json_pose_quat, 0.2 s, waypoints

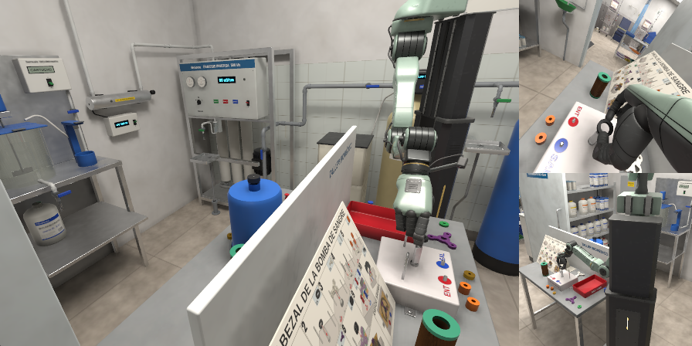R 292 648 145, -13 7 -99, 57 82 -2, 14, tips 23 33 129, 24 78 131, 8 53 78, -14 51 69. Base. Camera 670 1204 576, 4 -92 -38, -100 -3 -5
{"arm": {"position": [0.292, 0.648, 0.145], "rotation": [0.074, -0.300, -0.951, -0.015], "gripper": 0.014, "thumb": [0.023, 0.033, 0.129], "index": [0.024, 0.078, 0.131], "middle": [0.008, 0.053, 0.078], "ring": [-0.014, 0.051, 0.069]}, "base": [0.000, 0.000, 0.000]}

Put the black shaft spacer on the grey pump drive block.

{"arm": {"position": [0.292, 0.649, 0.138], "rotation": [0.077, -0.300, -0.951, -0.019], "gripper": 0.000, "thumb": [0.023, 0.036, 0.127], "index": [0.024, 0.075, 0.129], "middle": [0.008, 0.053, 0.079]}}
